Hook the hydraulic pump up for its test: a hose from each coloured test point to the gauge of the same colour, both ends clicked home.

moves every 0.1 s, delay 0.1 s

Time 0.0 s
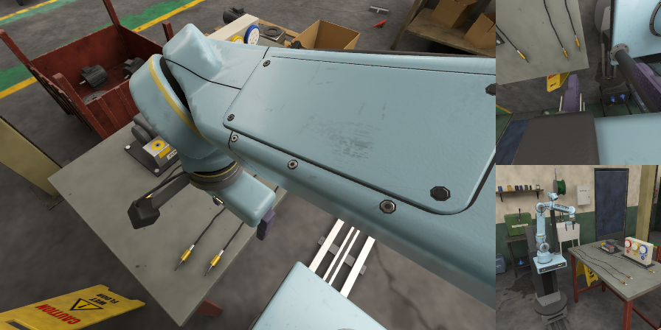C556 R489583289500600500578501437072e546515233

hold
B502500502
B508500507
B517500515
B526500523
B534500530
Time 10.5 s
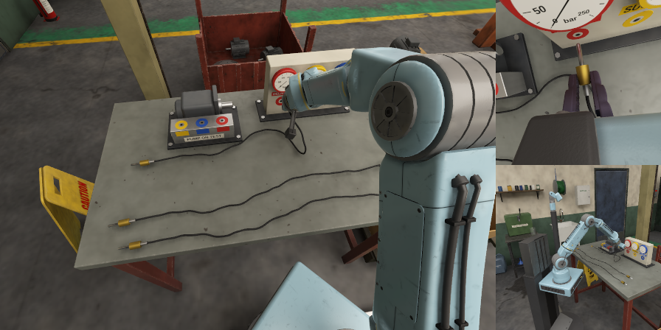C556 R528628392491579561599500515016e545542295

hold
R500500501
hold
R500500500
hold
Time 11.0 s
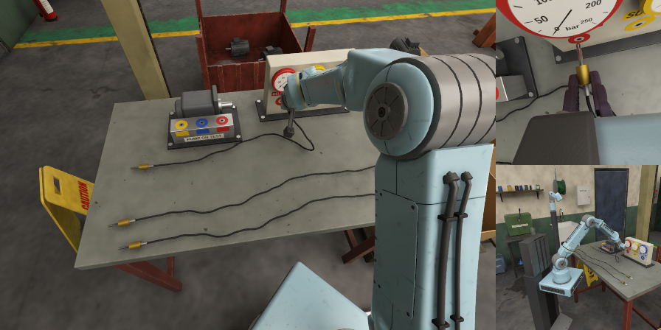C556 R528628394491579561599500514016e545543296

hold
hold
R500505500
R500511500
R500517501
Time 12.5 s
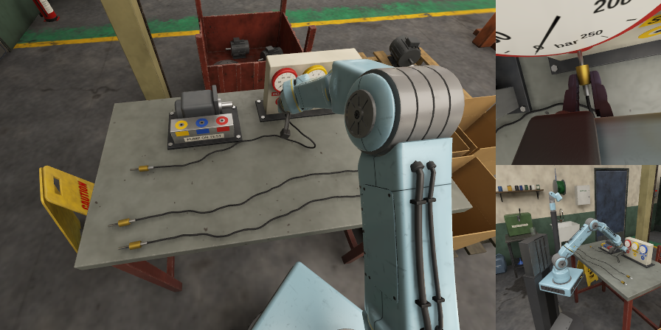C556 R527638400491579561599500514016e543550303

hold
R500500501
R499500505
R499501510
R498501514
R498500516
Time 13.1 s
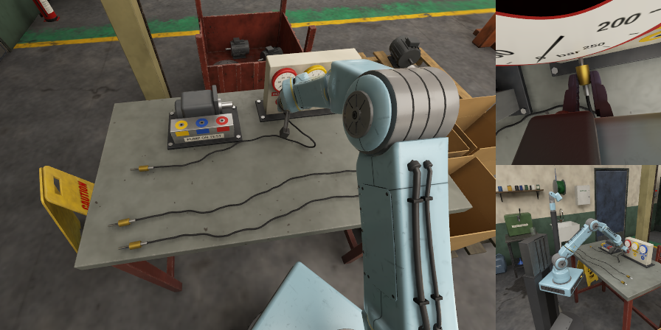C556 R527638402492579560599500514017e543552305

R498500517
R498500517
R499500512
hold
R499501511
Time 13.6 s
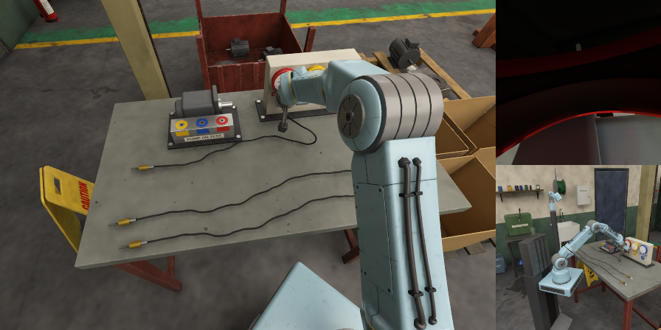C556 R526638407492581559599500514016e543556308

hold
R499501510
R500501505
R501501500
R501501499
hold
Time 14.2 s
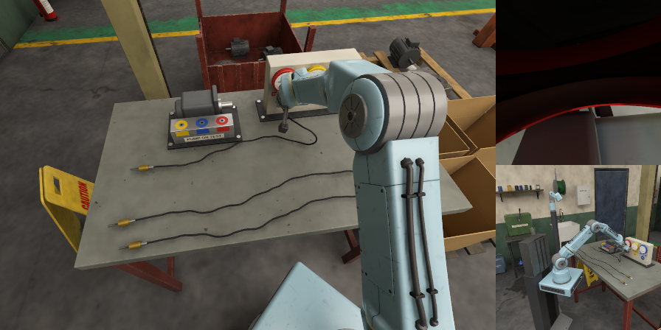C556 R526638406491579560599500514016e544555307

hold
R500500500
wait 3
R500500500500500500510
R500500500500500500507
hold
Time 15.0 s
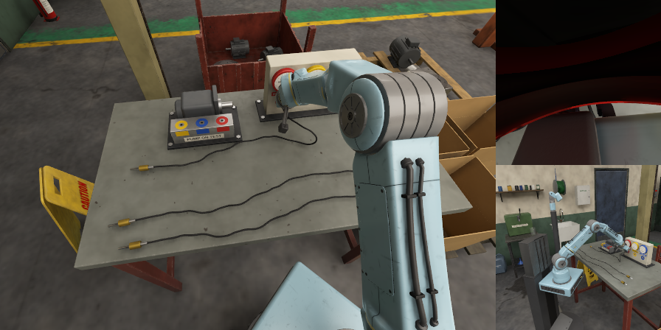C556 R526638406491579560599500515023e544555307

hold
R500498498
R500493493
R503484486500503500500
R510474478500510500500
R520471471500517500500
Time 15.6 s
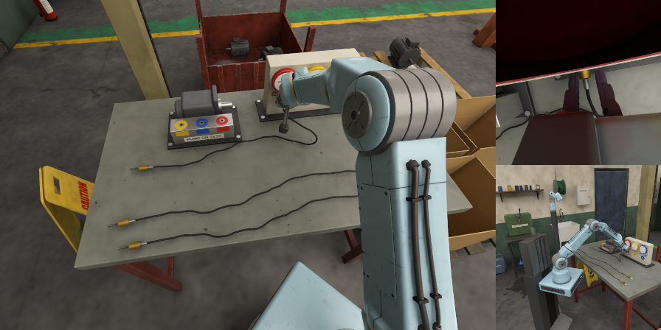C556 R527634403492579561599500513024e543551304

R533475469500523500500
R545482469500526500500
R551489470500527500500
R553495472500527499509
R555500473499527499500
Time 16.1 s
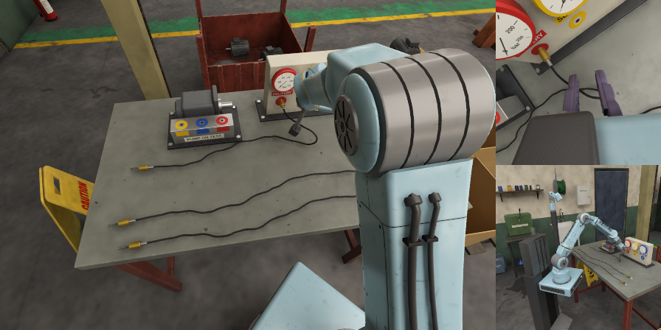C556 R546623387517579559596501472024e532538288

R556503473499527500500
R557506474500527500500
R555509475500527499500
R555512474499527499500
R555514474500527499500
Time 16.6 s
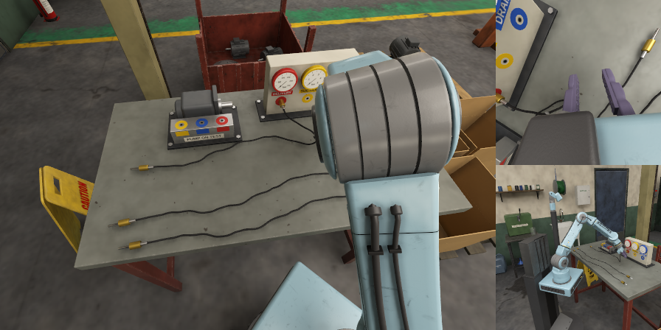C556 R575625372543579544571500430033e526539287

R554518476500527499500
R549523478500525500500
R543528481500521500500
R532528485500515500500
R517524492499508500500
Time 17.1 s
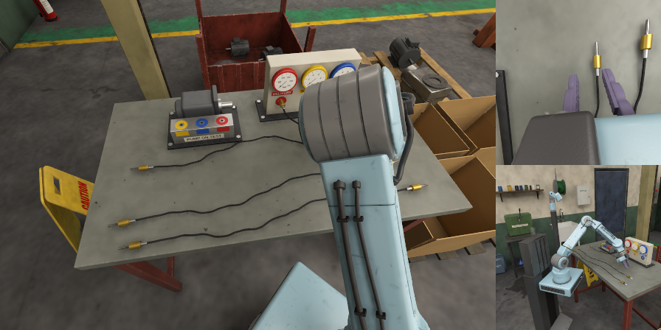C556 R603636360558579520532501405033e527550299

R507516496
R502509499
R500503500500500500500
hold
R500500500
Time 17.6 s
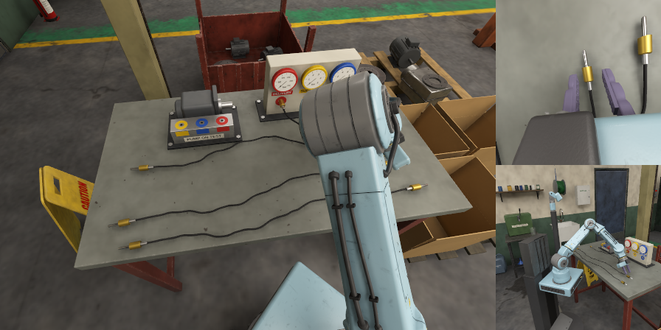C556 R608643358559579515525500403033e529555304

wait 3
R500505499500501500500
R500511499
R501517499500501500500
R501518498
R501515498500501500500
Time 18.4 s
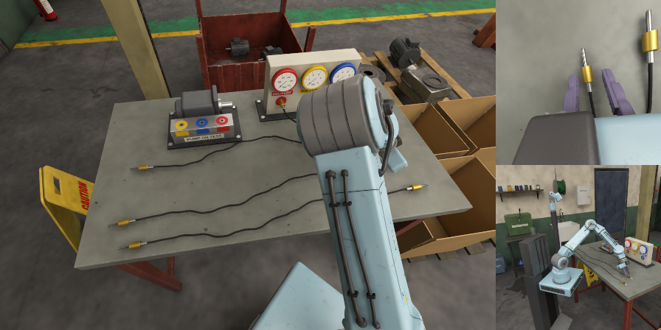C556 R608648357560579515524500403033e529558306

R500509499
R500505499
hold
hold
R500499500500500500468
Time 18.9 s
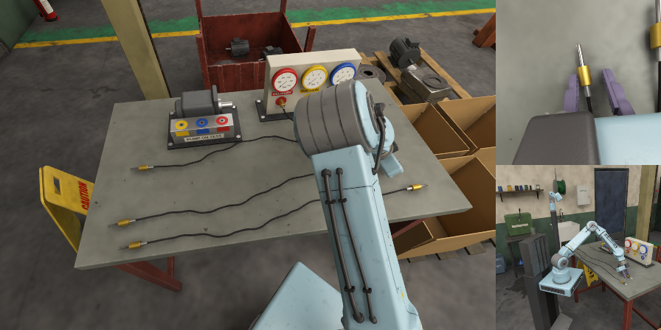C556 R608652357560579514523500403033e529561308

hold
R500500500
hold
hold
hold
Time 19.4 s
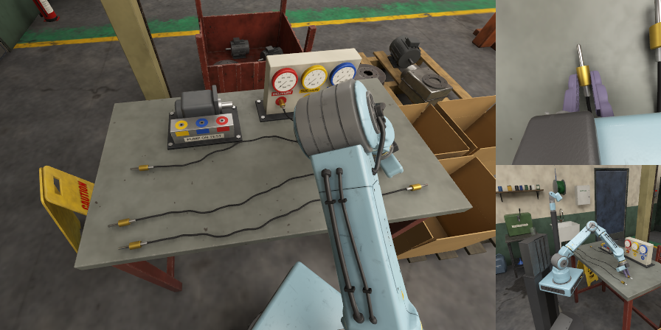C556 R608652357560579514523500403017e529561308

hold
hold
R500494501500498500500
R499486501500495500500
R497476502500489500500
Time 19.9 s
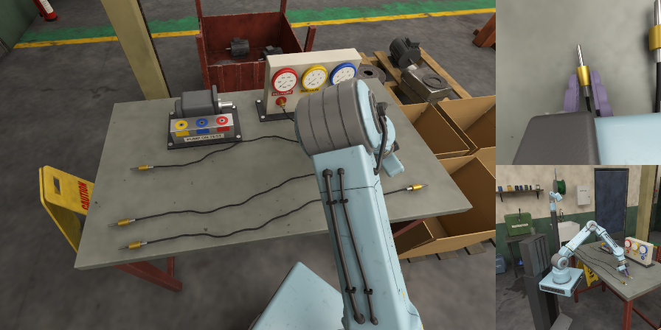C556 R608650357560579515525500403016e529560307

R494470504501482500500
R490467507501478500500
R486465511500476500500
R482469516500475500500
R479474520500475500500
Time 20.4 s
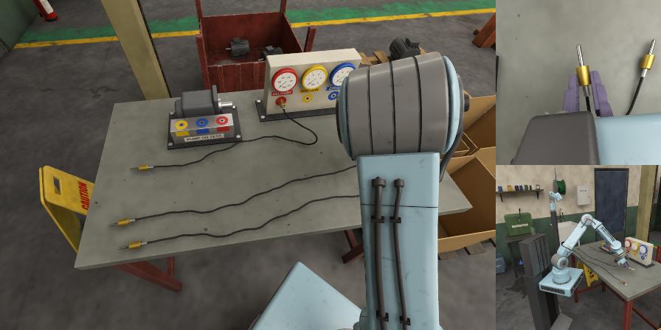C556 R603634361550579536558500419016e536543295

R476479523500475500500
R474484526500475501500
R475489527500474501500
R475492529501474501500
R475496531501474500500
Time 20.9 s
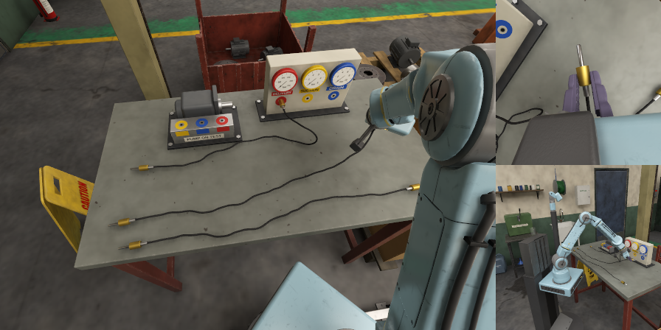C556 R590625374528579554589500454016e551534286

R476500531500474500500
R479504532500475501500
R482506532500475501500
R485507532500477501500
R489508530500481501500
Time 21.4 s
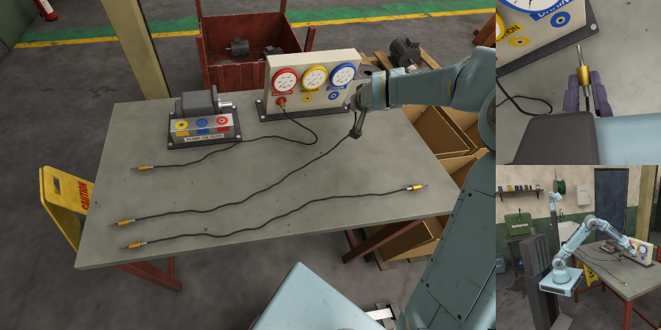C556 R579625389503579561600499495016e574540290

R493508523500489501500
R496507516500495501500
R497504509
R499502504
R500501501
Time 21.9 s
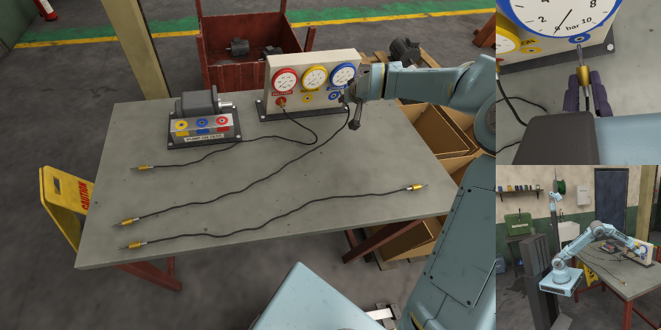C556 R575628400491579561599500515016e584550297

hold
hold
hold
hold
R500506500
R500512500
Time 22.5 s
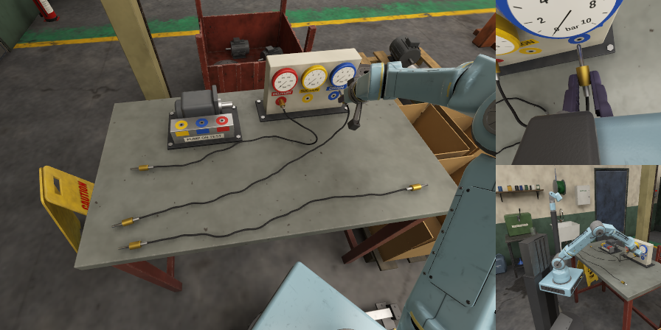C556 R575629401491579561599500515016e584550298

R499517502
R499518503
R500515506
R500510509
R499506510
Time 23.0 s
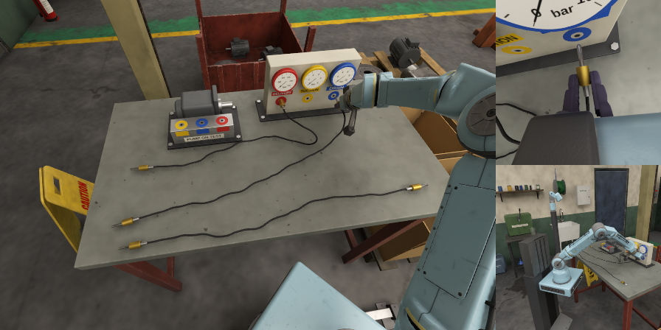C556 R575636402491579561599500515016e584554301

R498502511
R498500510
R499500508
R500500505
hold
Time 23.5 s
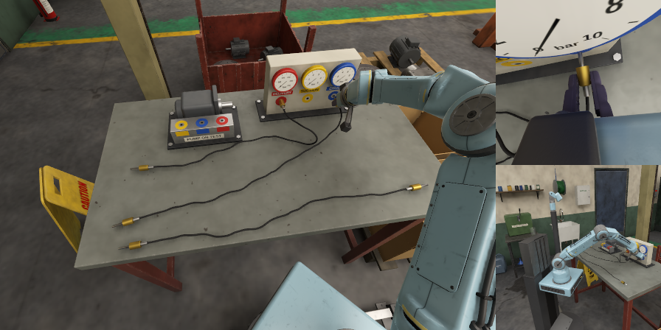C556 R574638408491579561599500515016e583559305

hold
R499500505
R498500510
R498501515
R498500517
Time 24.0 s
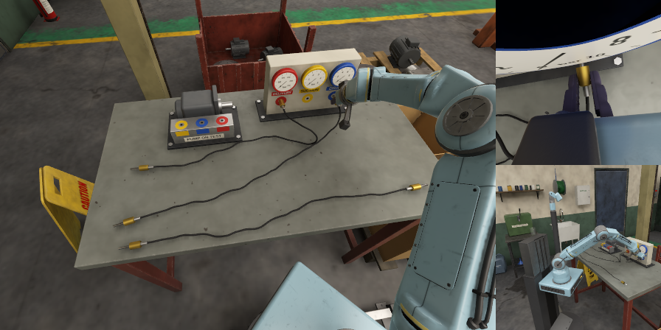C556 R574638410491579560599500515016e583560307

R498501518
R498501518
R498501514
R498501514503500500500
hold
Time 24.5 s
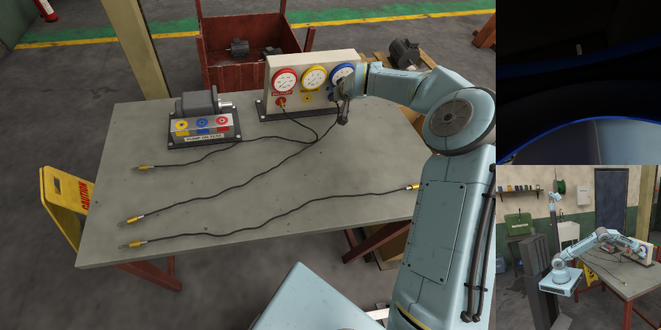C556 R573638414491581558599501514016e581564310

hold
R500501506
R500501500
R500501499
R500501499
hold
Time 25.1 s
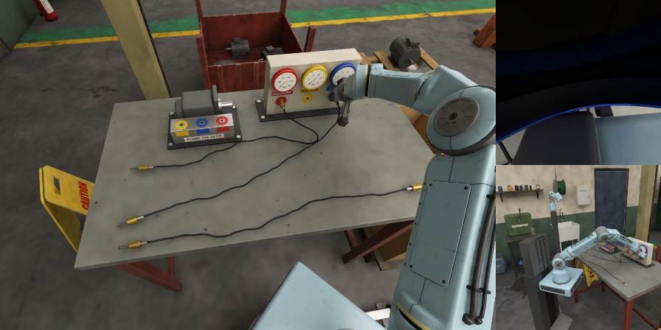C556 R573638413491579561599500514016e582563308

hold
R500500500500500500500
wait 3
R500500500500500500510
R500500500500500500507
hold
hold
R501498498
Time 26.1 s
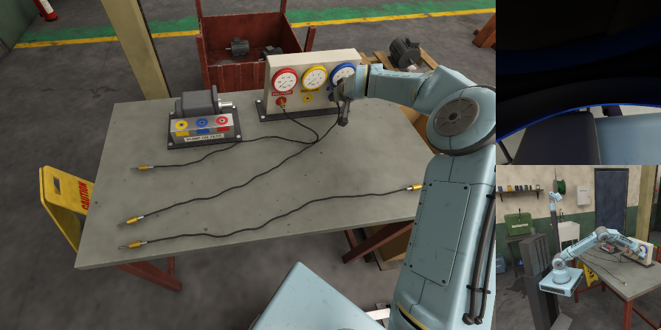C556 R573638413491579560599500514024e582563309

R500493493
R501485485501504500500
R505476475501511500500
R510472466500518500500
R518476460499523500500
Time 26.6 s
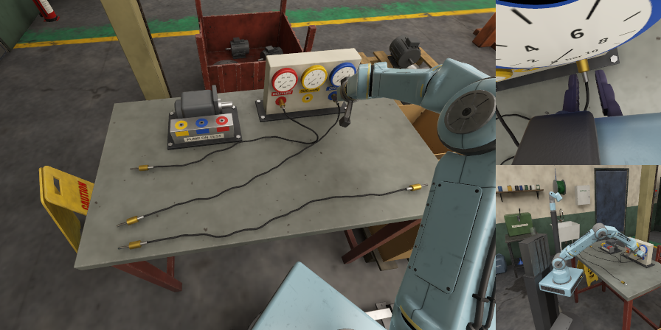C556 R574632407496578562600500507024e578554303

R525482456499526500500
R529489454499527499500
R531494454499527499509
R532498454500527500500
R533502453500527500500
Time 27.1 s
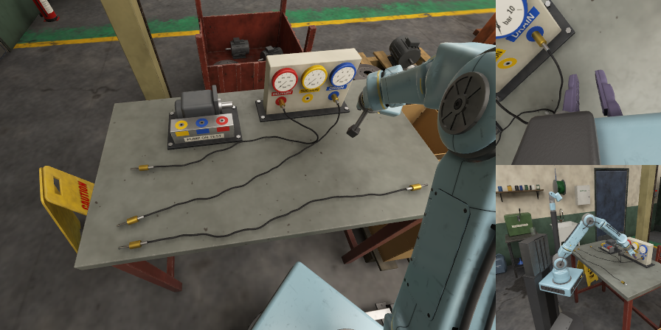C556 R587623383524579557592500462024e558536289

R532505454499527499500
R532508454499527499500
R533511454499528500500
R533514455499527500500
R532518456499527499500
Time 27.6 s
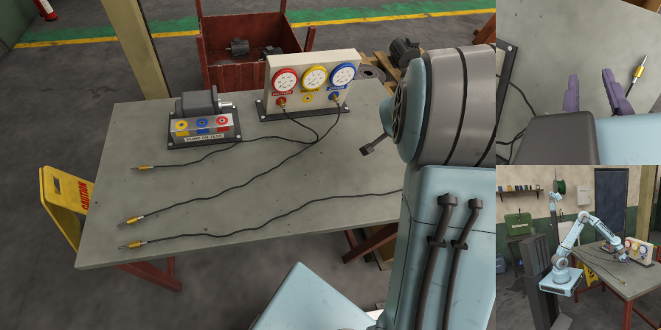C556 R605626358548579539562501422033e543535287

R530523458500526499500
R526529464500523499500
R520530473499517500500
R512526483499510500500
R504517493
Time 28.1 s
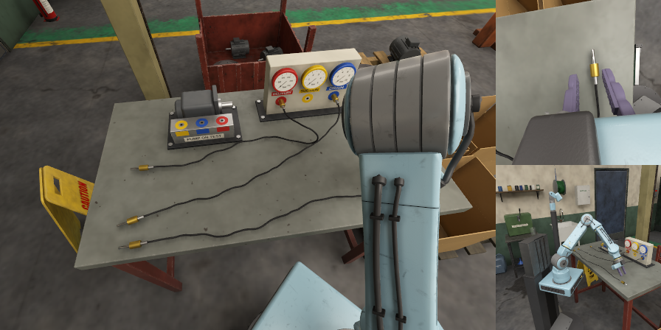C556 R619639338560579515524500403033e538544296

R501509497
R500504500
R500501500
hold
hold
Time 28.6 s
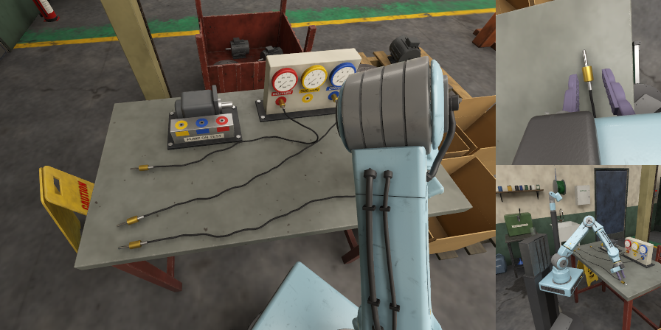C556 R621643336560579513521500402033e538547300

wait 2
R500505500500501500500
R501511499500502500500
R501517499500502500500
R501518498
R501515498500501500500
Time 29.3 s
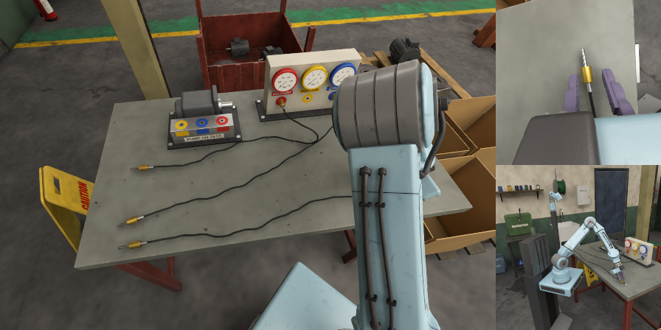C556 R621648336560579512519500402033e538550302

R500510498
hold
R500501500
hold
R500500500500500500468
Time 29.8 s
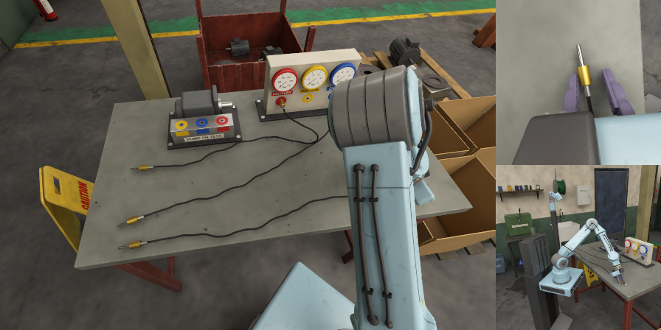C556 R621652335561579512518500402033e539553305

hold
hold
hold
hold
hold
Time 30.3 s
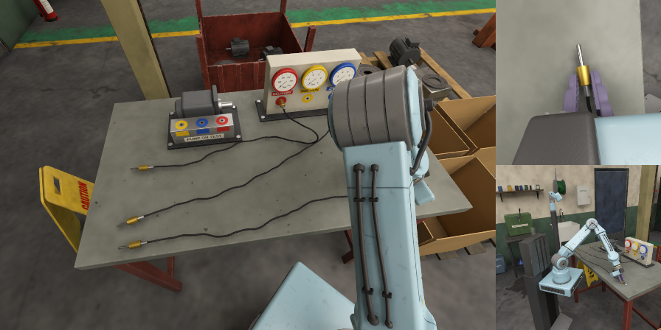C556 R621652335561579512518500402017e538553305

hold
hold
R500493501500499500500
R498483502500496500500
R490470506500489500500
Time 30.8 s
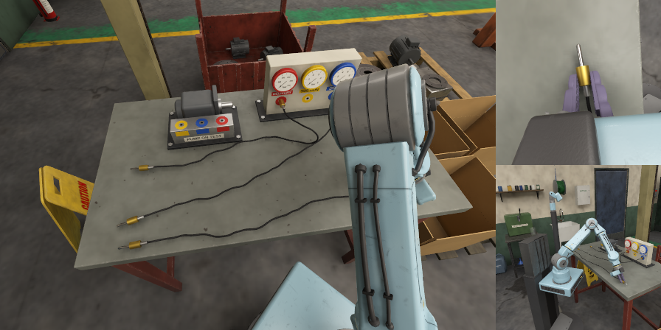C556 R621650335560579512520500402016e539553304

R481462512500482500500
R470462519500477500500
R462466525500475500500
R457473529500474500500
R454479532500473500500
